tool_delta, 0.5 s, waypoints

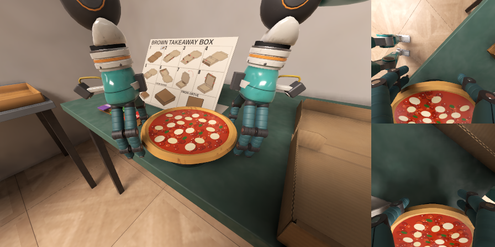R 122 179 248, -11 99 1, -8 0 -100, 95, tips 0 -57 145, 12 56 147, -12 56 147. L -106 181 245, 11 99 1, -8 0 100, 96, tips 0 57 146, 12 -56 147, -12 -56 146. Base. Head -1 32. Camera 244, 0 52 85, 100 0 0

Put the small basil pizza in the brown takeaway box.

R485500502500500500501t500499500i500500500m500500500 L485499501500499499501t500500500i500500500m500500500 B500500500
